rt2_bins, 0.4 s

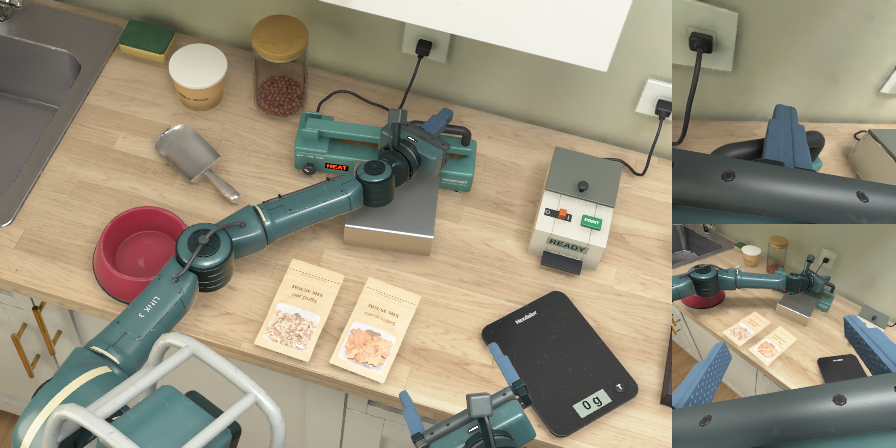R 341 -177 394, 54 75 -39, 83 -42 37, 110. L 846 181 141, 99 6 -13, 7 -100 6, 0. Camera -200 -401 1537, 45 34 -83, 65 -76 4

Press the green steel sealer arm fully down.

0 123 127 128 128 127 128 0 131 126 106 128 128 128 255
